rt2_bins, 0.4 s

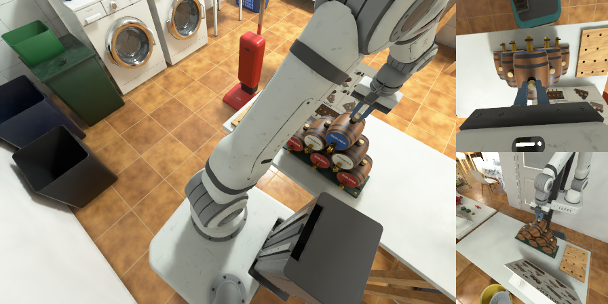R -143 -495 309, 0 0 -100, 99 -12 0, 16. Base. Head -55 61. Camera -39 96 833, 28 -40 -87, -82 -57 0

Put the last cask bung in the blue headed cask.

0 128 128 127 128 128 128 255 128 128 128 128 128
